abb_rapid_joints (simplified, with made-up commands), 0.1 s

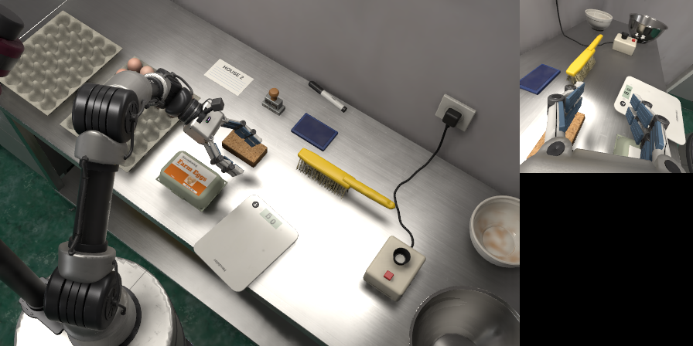R joints -25 46 95 -57 73 -39, 533 6 119, 14 -82 -55, -99 -17 0, 86. Torso joints 89. Camera -43 -483 1391, 38 29 -87, 60 -80 0
MoveAbsJ [-25.0,46.2,94.8,-57.3,73.3,-39.5], v10, fine, tool0;
g_MoveTo 85.8;
Set_torso [89.2];

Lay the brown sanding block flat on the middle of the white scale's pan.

MoveAbsJ [-26.9,53.5,81.3,-53.3,77.1,-43.4], v600, fine, tool0;
